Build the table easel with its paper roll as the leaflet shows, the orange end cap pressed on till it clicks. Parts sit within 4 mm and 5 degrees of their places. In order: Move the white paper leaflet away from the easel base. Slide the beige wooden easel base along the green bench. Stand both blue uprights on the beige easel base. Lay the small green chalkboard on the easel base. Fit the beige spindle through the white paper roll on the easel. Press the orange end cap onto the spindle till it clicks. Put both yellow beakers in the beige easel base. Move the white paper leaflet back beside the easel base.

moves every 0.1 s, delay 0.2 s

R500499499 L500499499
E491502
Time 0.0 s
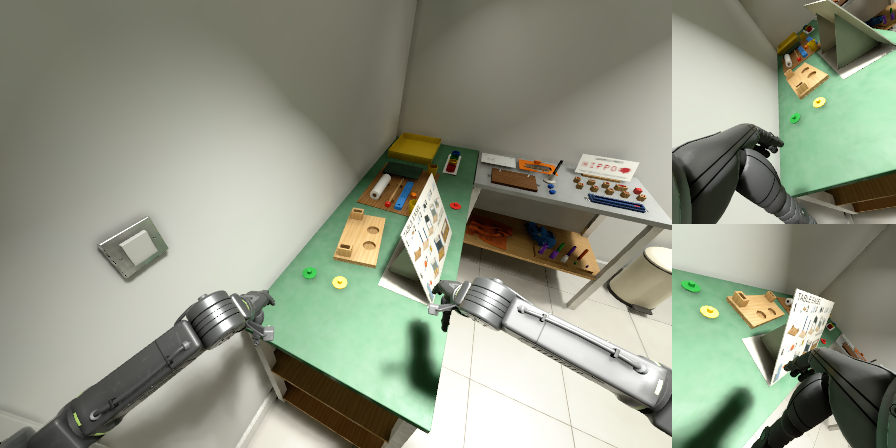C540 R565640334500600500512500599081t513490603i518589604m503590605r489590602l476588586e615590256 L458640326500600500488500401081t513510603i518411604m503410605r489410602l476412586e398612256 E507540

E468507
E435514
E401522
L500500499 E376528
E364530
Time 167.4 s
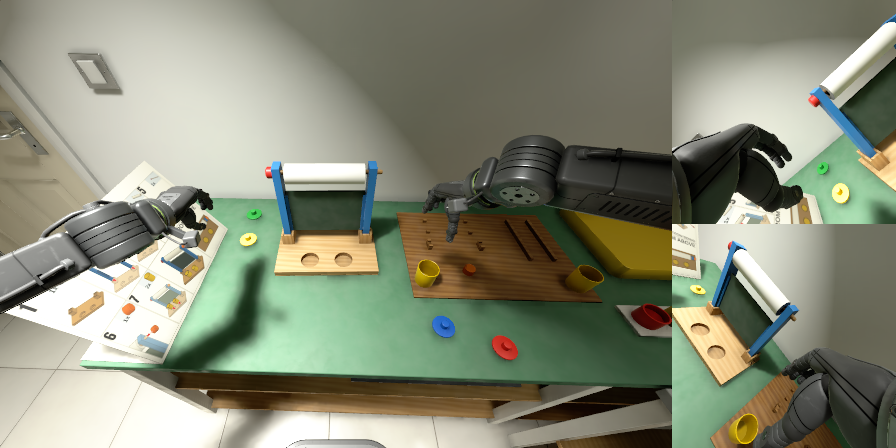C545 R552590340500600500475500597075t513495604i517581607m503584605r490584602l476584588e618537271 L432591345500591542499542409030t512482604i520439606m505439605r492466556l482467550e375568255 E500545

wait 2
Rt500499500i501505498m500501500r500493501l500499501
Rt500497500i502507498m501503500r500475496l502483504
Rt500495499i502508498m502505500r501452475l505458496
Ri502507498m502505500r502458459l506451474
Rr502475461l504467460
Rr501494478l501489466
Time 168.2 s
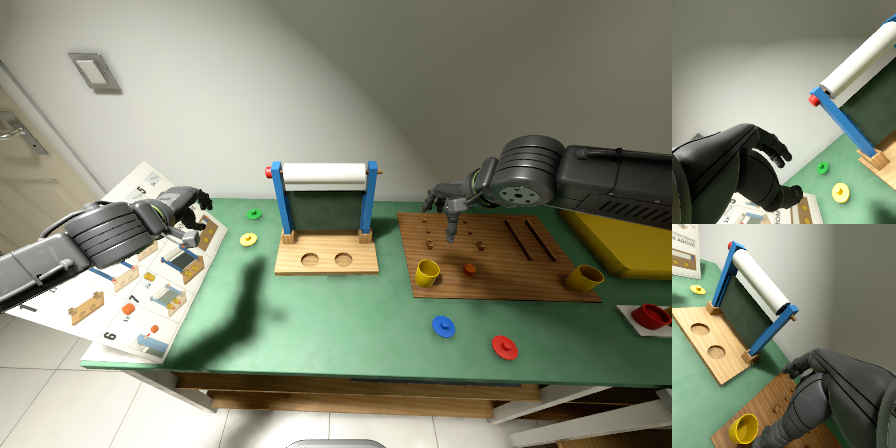C545 R552590340500600500475500597081t512492604i519585606m504587605r490558597l478566592e618537271 L432591345500591542499542409030t512482604i520439606m505439605r492466556l482467550e375568254 E500545

Rl500500485
Rr500500498l500501495
R506504501500501500500t500510501i500495501m500494500r500500496
R516511504500503500500t500515501i500489501m500489500l500500498
R528521508500505500500t500515501i500488501m500488500
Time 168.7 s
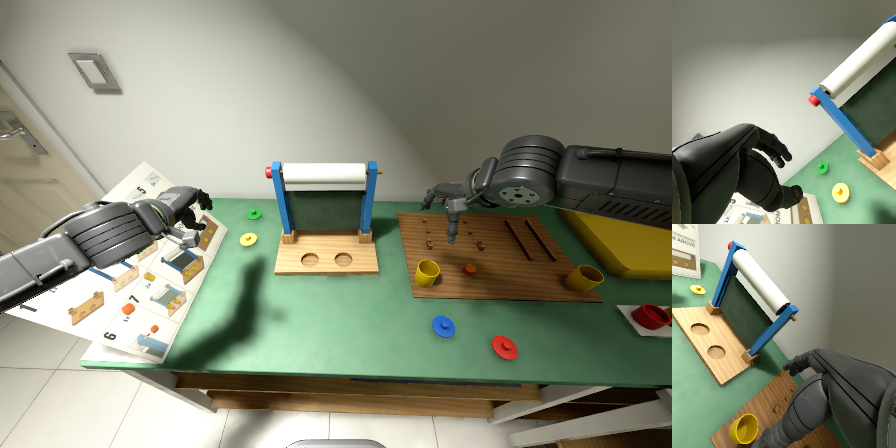C545 R552590340500600500475500597081t512490603i520589604m505590605r492533559l482533552e618537271 L432591345500591542499542409030t512482604i520439606m505439605r492466556l482467550e375568254 E500545

R539529511500507500500t500511500i500489500m500488500
R546535513500508500500i500491500m500489500
R550539514501509500500t500506500i500499500m500498500e509516488
R551541514501509499500t501514499i500495500m500495499r500501498l500500498
R552540515501509499500t500501500i500498500m500498500r500501500l501500500
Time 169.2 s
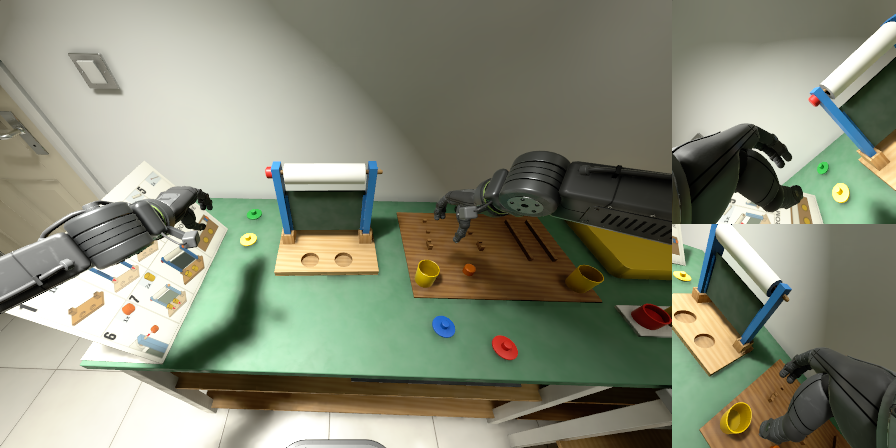C545 R563599343500600499482501598053t513507604i520573606m505574605r492533555l482533550e620542268 L432591345500591542499542409030t512482604i520439606m505439605r492466556l482467550e375568254 E500545

R552540515500509499500t500506500i500496500m500495500l501500500e504518496
R552540515500509500500t500493500m500499500l500500501e503519498
R550542514500509500500t500495500r500500501
R546543513501509500500m500501500
R538546511501507499500
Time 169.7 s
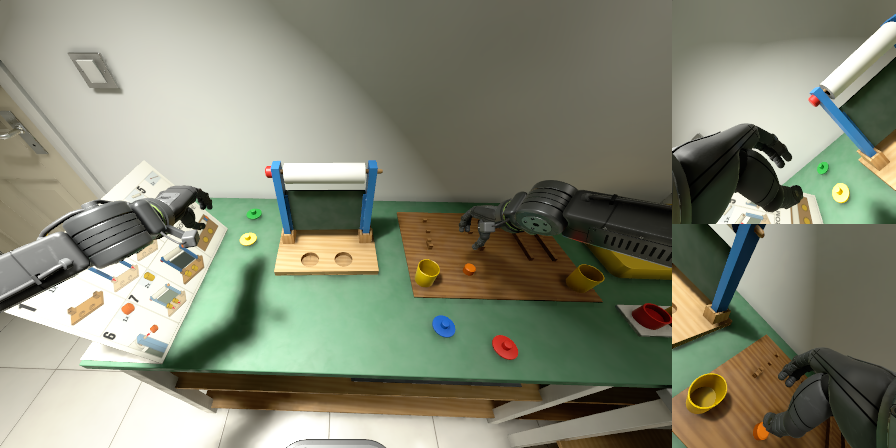C545 R583615350500600499494501600042t513514604i520569606m505569605r492534555l482533550e623548265 L432591345500591542499542409030t512482604i520439606m505439605r492466556l482467550e375567254 E500545

R528548508501505499500i500501500
R518547504
R509542502
R504531500500501500500
R500518499
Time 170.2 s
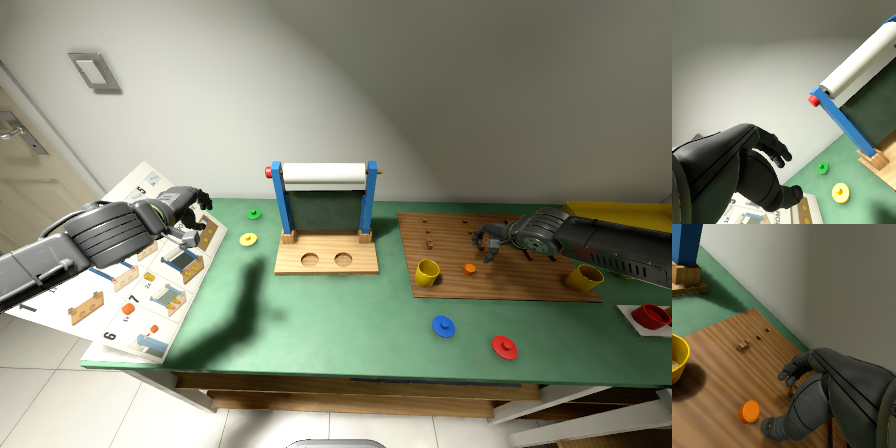C545 R598634354500600500503500600048t513509604i520570606m505570605r492534556l482533550e621555268 L432591345500591542499542409030t512482604i520439606m505439605r492466556l482467550e375568254 E500545

hold
hold
hold
hold
hold
